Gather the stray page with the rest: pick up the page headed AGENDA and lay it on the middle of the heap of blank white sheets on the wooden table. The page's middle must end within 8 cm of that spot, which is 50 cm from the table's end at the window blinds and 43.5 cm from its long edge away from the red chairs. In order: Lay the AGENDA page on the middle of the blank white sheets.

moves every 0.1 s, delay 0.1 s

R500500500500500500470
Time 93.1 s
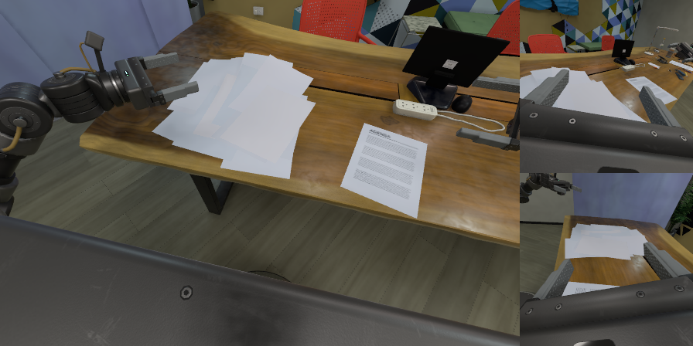C557 R604577342414514549542464583109e655574241 L457574368585507552552505415110e361599292

R499504502497504500500
R498511504492509500500
R497516505489514500500
R497517506489515500500
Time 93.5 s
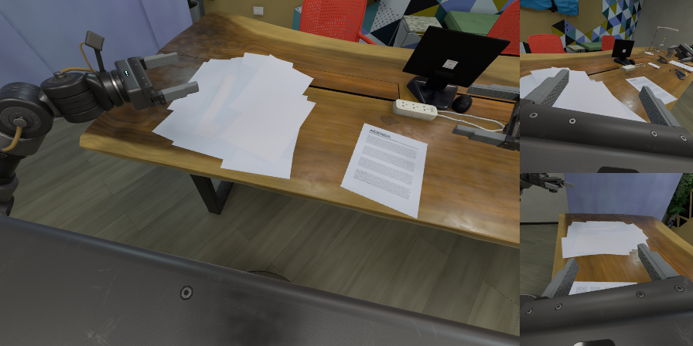C557 R604580343418517555548469582085e655574239 L457574368585507552552505415110e361599292

R497517506489515500500
R498517506488515500500
R497517506488515500500
R497518505488515500500
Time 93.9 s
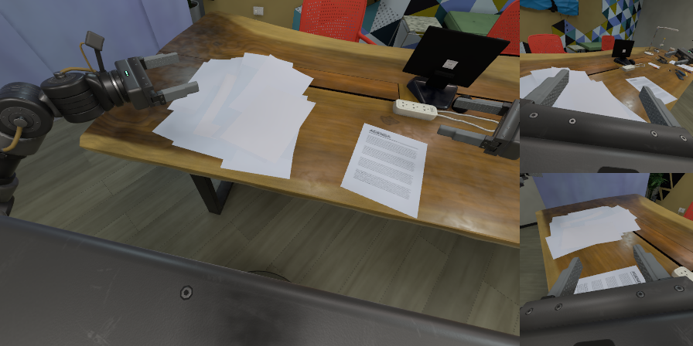C557 R602587345431528567565483574079e655575235 L457574368585507552552505415110e361599292

R497518505488515500500
R498518505488515500500
R497518505488515499500
R497518505488515499500
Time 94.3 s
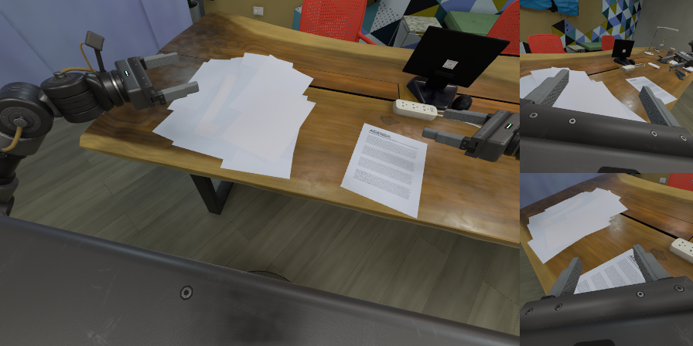C557 R601595348447540575580494560079e655576235 L457574368585507552552505415110e361599292

R497517504488515500500
R498518504488515500500
R498518504488515500500
R497518503488515499500
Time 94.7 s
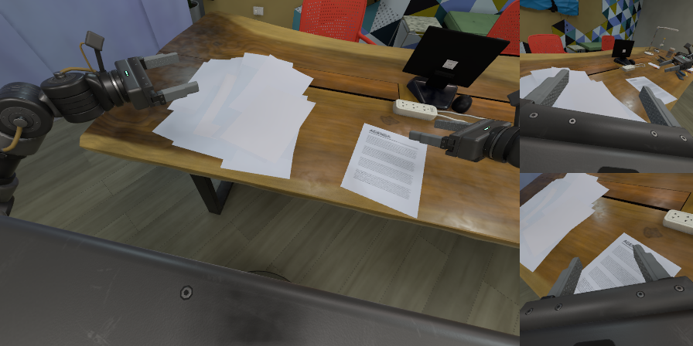C557 R600602350463553577591503542079e653578241 L457574368585507552552505415110e361599292

R497518503488515499500
R498518503488515500500
R498517503488515500500
R498517503488516500500
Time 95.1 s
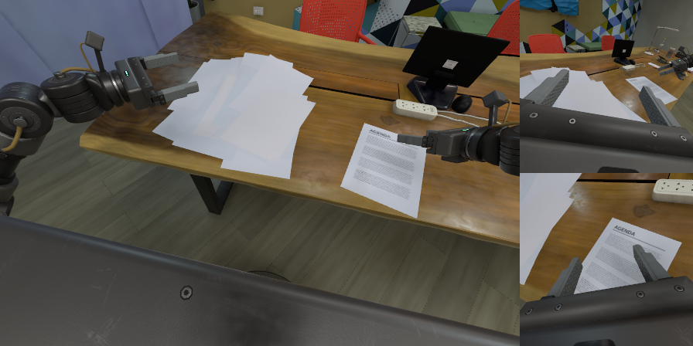C557 R599609351479566573598508520079e651580252 L457574368585507552552505415110e361599292

R497518502488515499500e488492537
R497518502488515499500e488486537
R497517502488515500500e488482536
R497517502488516500500e487481536
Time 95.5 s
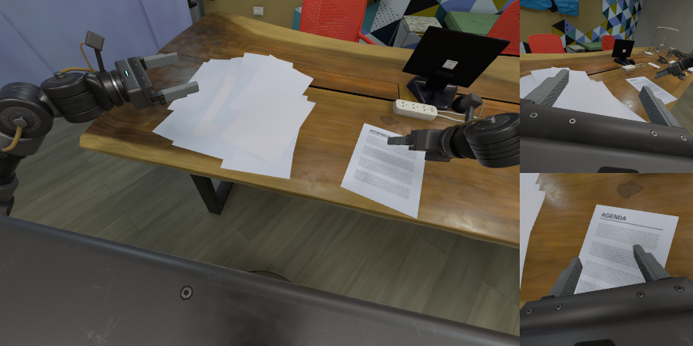C557 R598617352495577564600509498079e646578267 L457574368585507552552505415110e361599292

R497517501488515500500e486476534
R496517501487515500500e485471534
R497517500487515500500e481468534
R497516501488515500500e479470532
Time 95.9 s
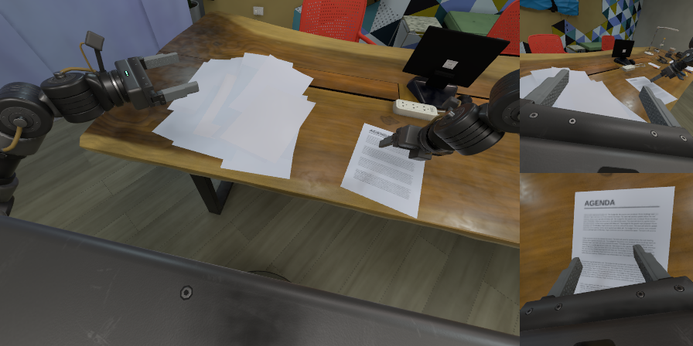C557 R597624352506587549597507475079e640568281 L457574368585507552552505415110e361599292

R497516500488515500500e479475529
R497516500489515500500e476480528
R497511500492511499500e483487520
hold
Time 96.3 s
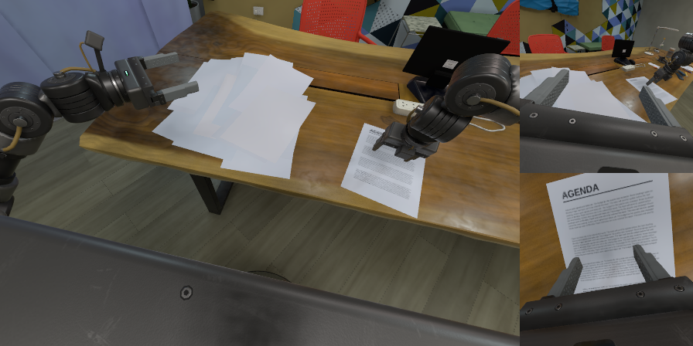C557 R596630353515593532589501454079e632557293 L457573368585507552552505415110e361599292

hold
R501501498
hold
hold
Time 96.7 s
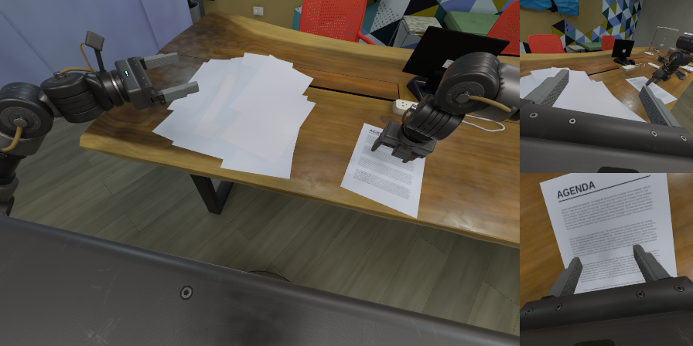C557 R595631353516594531588500453079e629556295 L457574368585507552552505415110e361599292

R499501501
R500510500e498502501
R500520500e499503501
R500524500e498501502
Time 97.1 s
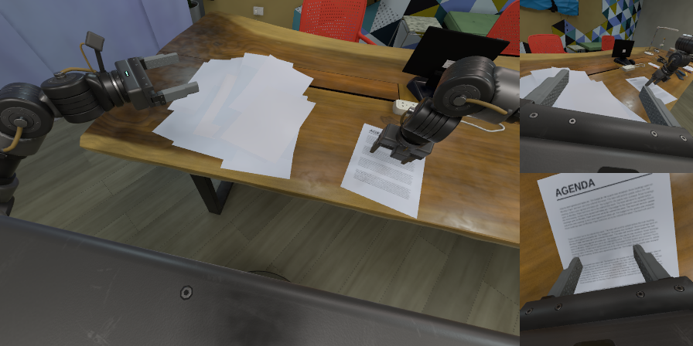C557 R595634353517594530588500453079e629557295 L457574368585507552552505415110e361599292

R500521499499501501500e499499502
R499512491496506503500e497493503
R498505483493511505500e497487504
R497505479491513506500e496487504
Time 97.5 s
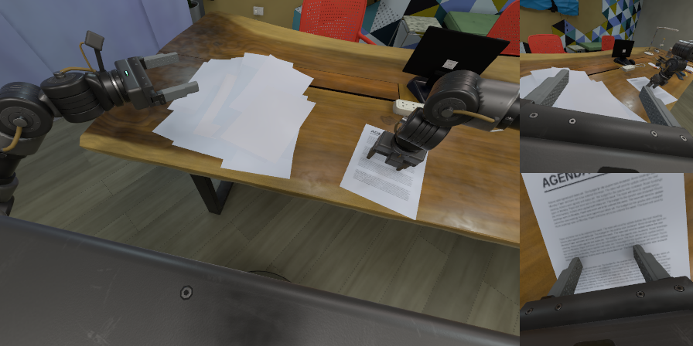C557 R595640351516595527586500448079e629555297 L458574368585507552552505415110e361599292

R497505478490514507500e499488501 Le500499500
R498505477490515508500e502489498
R498505476491515508500e504491496
R497505476492514508500e506496494
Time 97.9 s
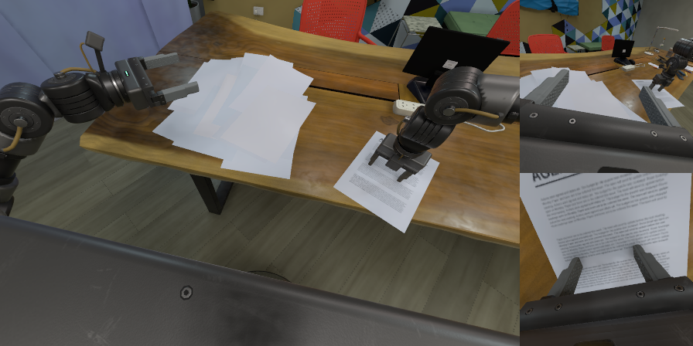C557 R594640342511599512574500432079e628550297 L458574368585507552552505415110e361599292

R497505477492514509500e509498491
R498505477492515510500e509497490
R498505477493515510500e514500486
R498504477494514510500
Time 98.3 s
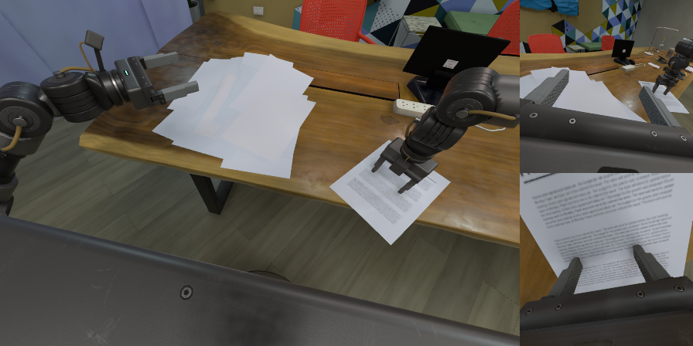C557 R593640334500600500559500419079e630547294 L458573368585507552552505415110e361599292

R497503476494514510500
R497503476494515511500
R497503477495515511500
R498503478496513511500
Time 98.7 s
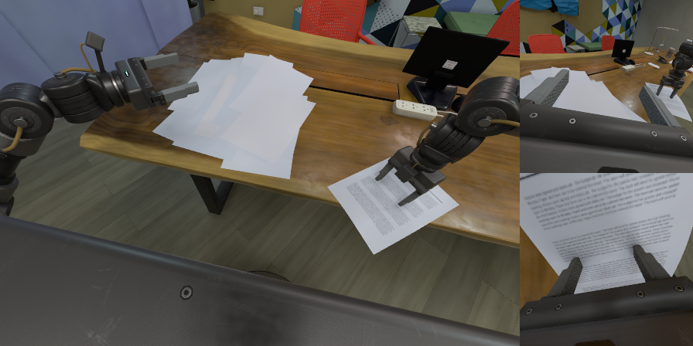C557 R592640326489599495544500410079e637549288 L457574368585507552552505415110e361599292

R498503481496511510500
R499504488498507506500
hold
hold
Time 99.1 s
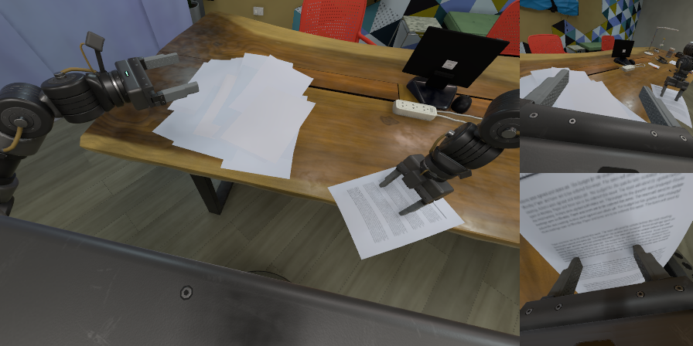C557 R591640320476597493529500404079e643551280 L457574368585507552552505415110e361599292

R499504498
hold
hold
hold
R501494495507501502500
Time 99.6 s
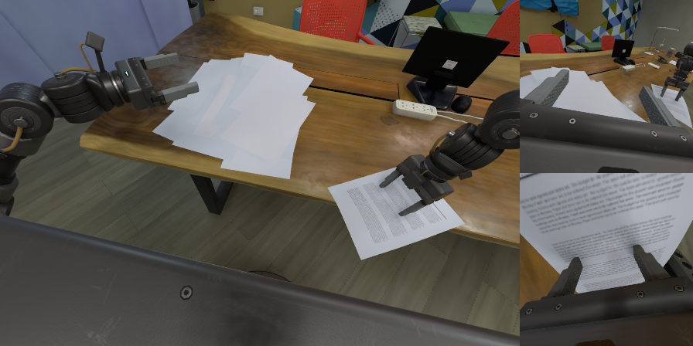C557 R591640319476597493529500404079e643551279 L457574368585507552552505415110e361599292

R503485491514502503500
R506483485518502504500
R507487480519502504500
R507492477519502503500
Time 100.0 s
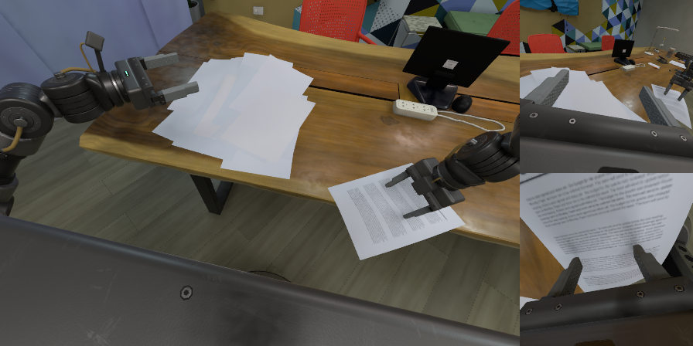C557 R591637317474596505527512405079e649551266 L457574368585507552552505415110e361599291

R507494477519501503500
R507495477519501503500
R507495476519502504500
R507495475519502504500
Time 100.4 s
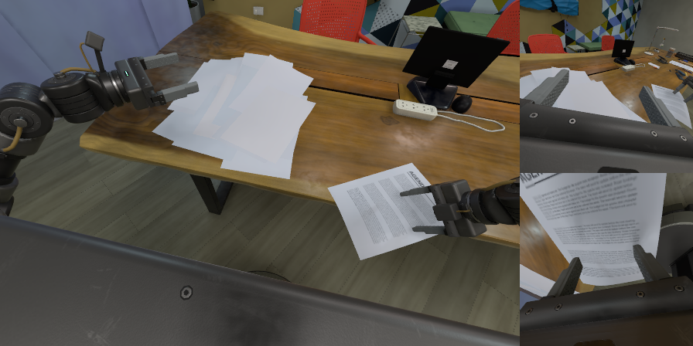C557 R595633306469589534524542412079e657555240 L457574368585507552552505415110e361599291

R508495475519501504500
R507497476518501503500
R506500479518502503500e487498440
R504504486519502503500
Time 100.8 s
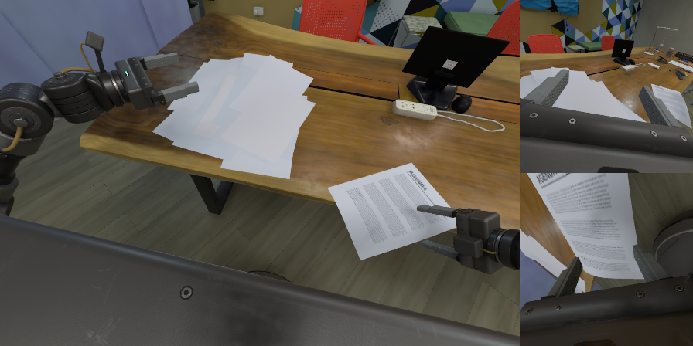C557 R598631297466575557520564426079e656556210 L457574368585507552552505415110e361599292

R502508495519502504500
R501511501519502503500
R500512505519502503500
R500512506520502503500
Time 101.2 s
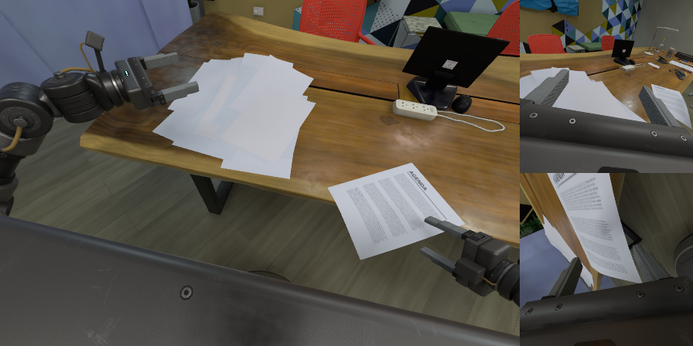C557 R599634293465557575514582445079e654557201 L457574368585507552552505415110e361599292

R499511507520502503500e506527548
R499510508520502503500e503536545
R497509509519502503500e497544539
R495507512513502502500e495536527
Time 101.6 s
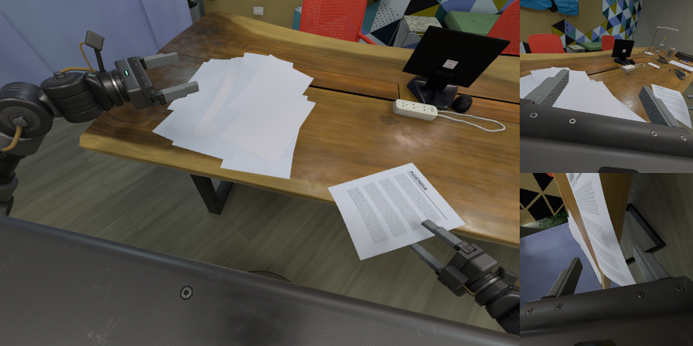C557 R598639295465534587510594468079e656566217 L457574368585507552552505415110e361599292

R495505514e496521514
R497503510e497510505
hold
R500499501
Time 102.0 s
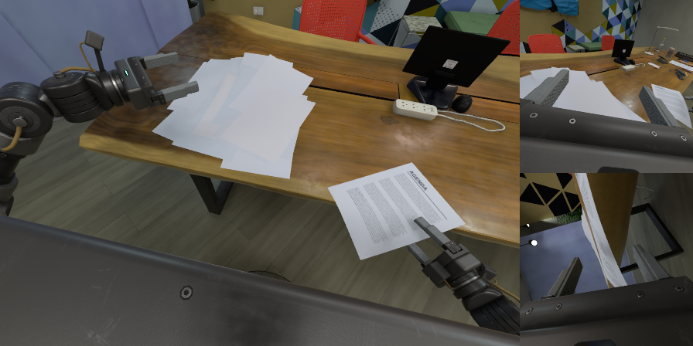C557 R597641300466523591508597479079e655576225 L457574368585507552552505415110e361599292

R500500500500500500500
hold
R500500500500500500460
R500500500500500500460
R500500500500500500460
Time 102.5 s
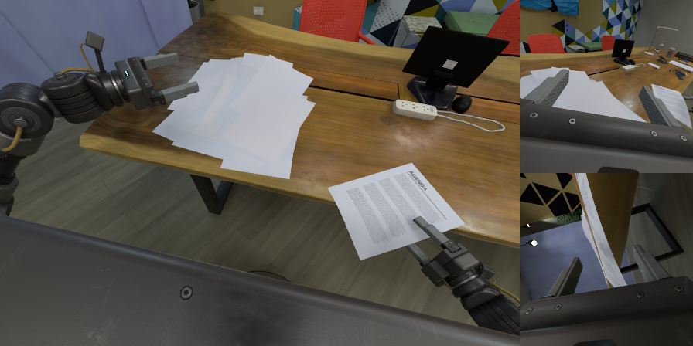C557 R597642300466523591508597479079e655577225 L457574368585507552552505415110e361599292

R500500500500500500460
R500500500500500500460
R500499500500500500460
hold
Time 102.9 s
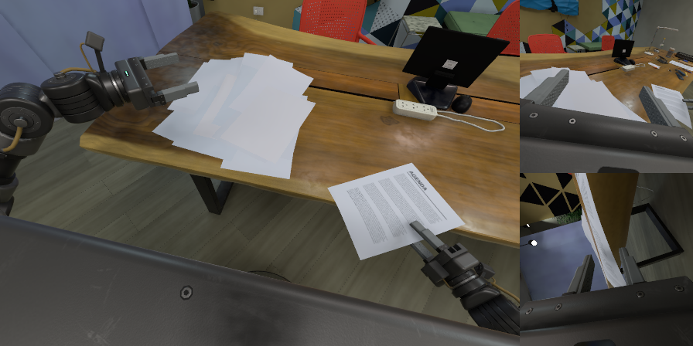C557 R597642300466523591508597479039e655577225 L457574368585507552552505415110e361599292

hold
hold
hold
R500493501
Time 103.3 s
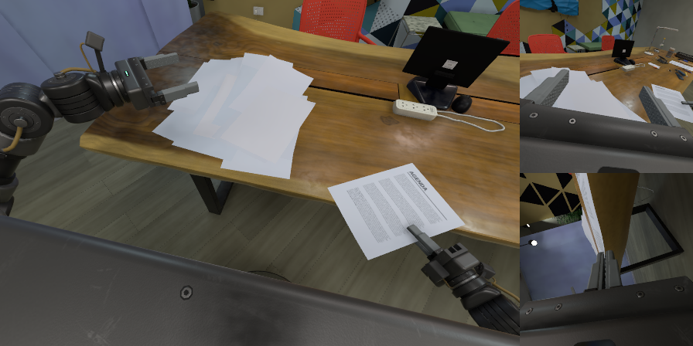C557 R597641300466523591508597479001e655577225 L457574368585507552552505415110e361599292

R500481503501500500500e503487486
R498468509e503481482
R496462517e502481484
R493459527501499501500e502483493
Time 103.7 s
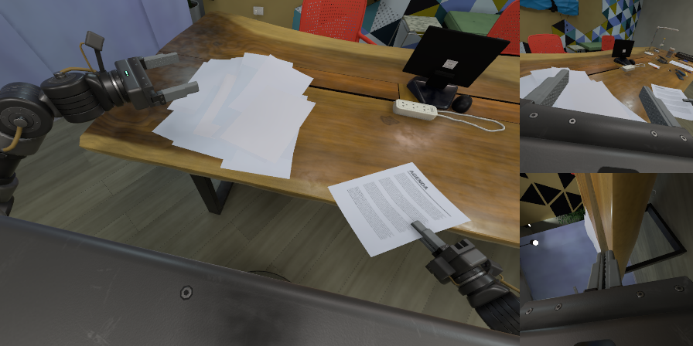C557 R596634301466522591508598479001e655572220 L457574368585507552552505415110e361599292

R492459535
R492459540502499501500
R492460541
R491460541
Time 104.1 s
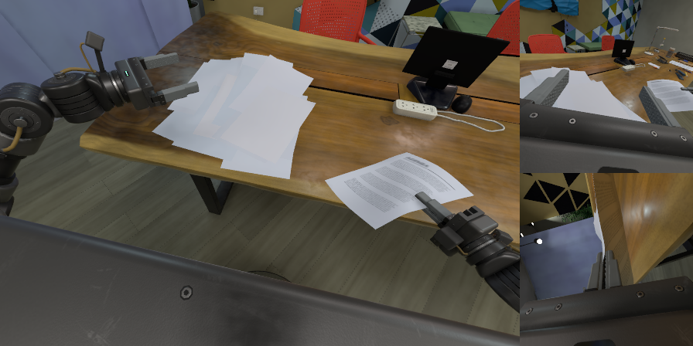C557 R593618315465520591507598481001e656567220 L457574368585507552552505415110e361599292

R491460540501500500500
R491461540502500500500
R492463538
R493468533
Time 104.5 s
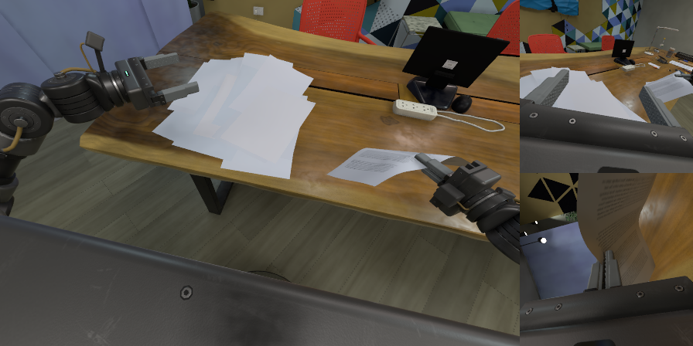C557 R590602332465518592507598483001e657565228 L457574368585507552552505415110e361599292

R495476524501500500500
R497485514
R499493506
hold
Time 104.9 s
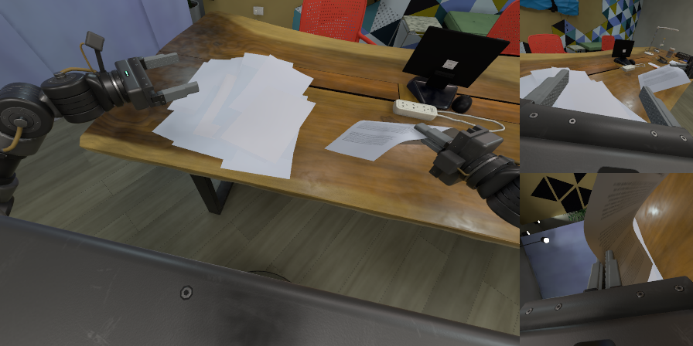C557 R588591342465517592507598484001e657564235 L457574368585507552552505415110e361599292

hold
hold
hold
hold
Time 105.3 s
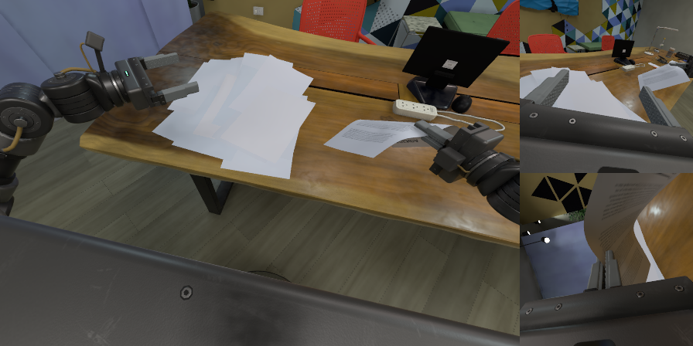C557 R587591343465517592507598484001e657564236 L457574368585507552552505415110e361599292

hold
hold
hold
hold
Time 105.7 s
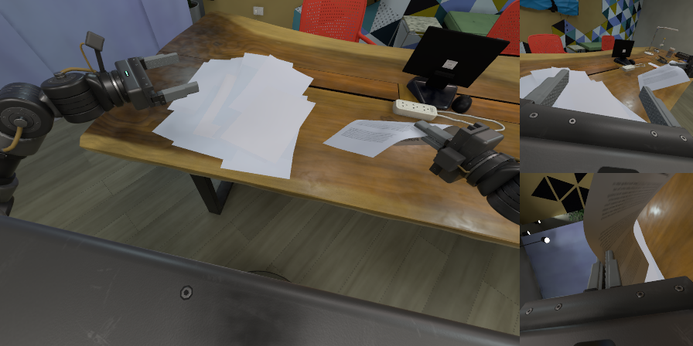C557 R587591343465517592507598484001e657564236 L457574368585507552552505415110e361599292

hold
hold
hold
hold
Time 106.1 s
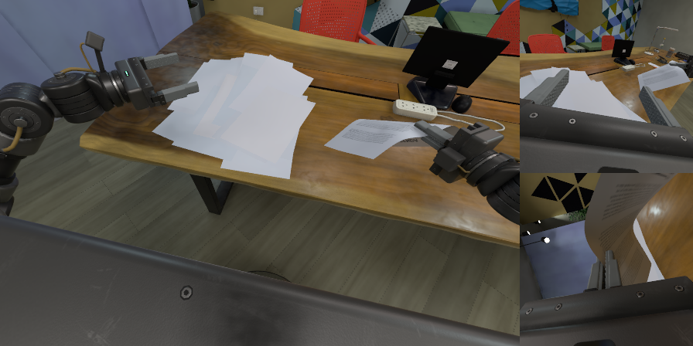C557 R587591343465517592507598484001e657564236 L457574368585507552552505415110e361599292

hold
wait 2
R489499509e498500518
R477498519501499501500
R465497529502499501500
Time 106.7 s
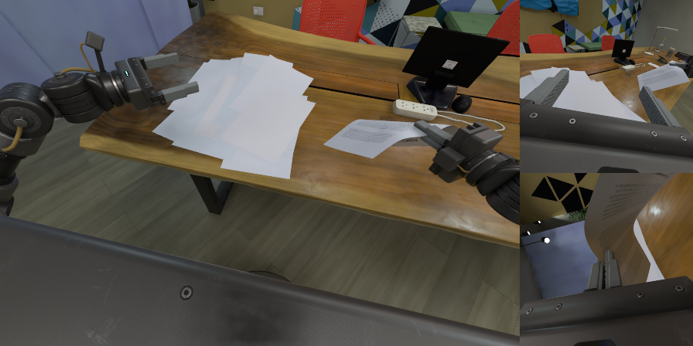C557 R586591344465517592507599484001e657564238 L457574368585507552552505415110e361599292

R458497534
R455496536502500501500
R454495536e475512560
R455496536502499501500e472508557
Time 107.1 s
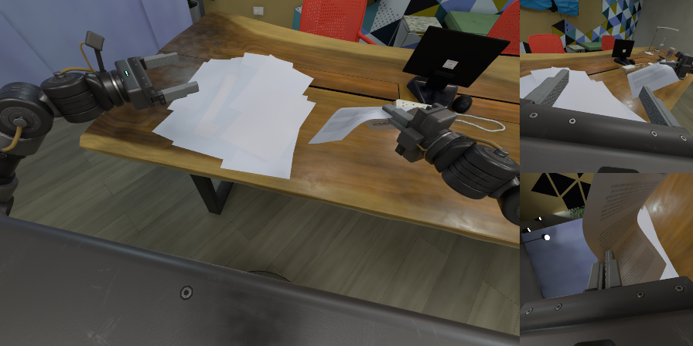C557 R570589357463515592506599487001e651569260 L457574368585507552552505415110e361599292

R455495537502499500500
R455495537502499500500
R455495536502500501500
R455495536503500501500e461506544
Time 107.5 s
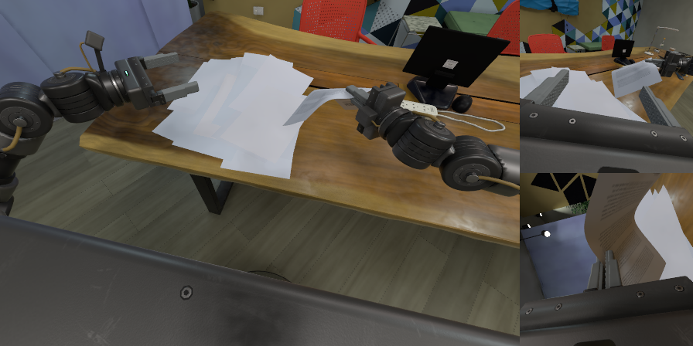C557 R551588372462512592505599489001e638572282 L457574368585507552552505415110e361599292

R455496536
R456496536502499501500
R455496536502499501500
R456496536502499501500e454501532
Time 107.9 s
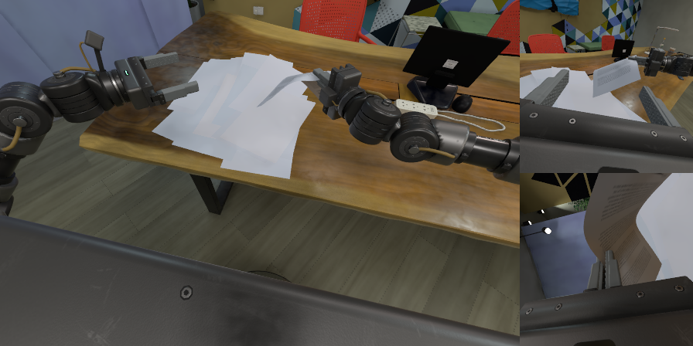C557 R533586387461509592504600492001e622574299 L457574368585507552552505415110e361599292

R456496536502499501500e453498529
R455495537502499500500
R455495537502500500500
R455496536502500501500
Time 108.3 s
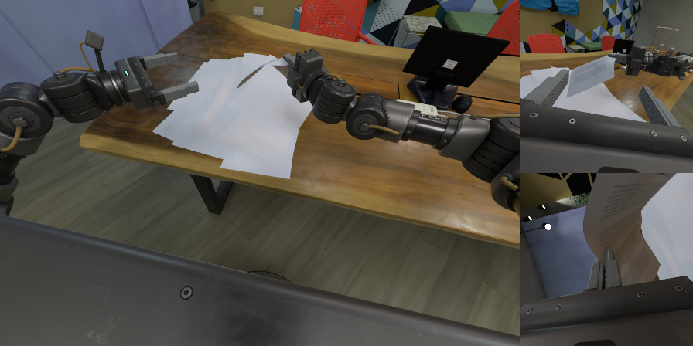C557 R514584402460506591503600495001e602574312 L457574368585507552552505415110e361599292

R456497536502499501500
R458502534502499501500
R461509531e441502509
R472524519500500500500
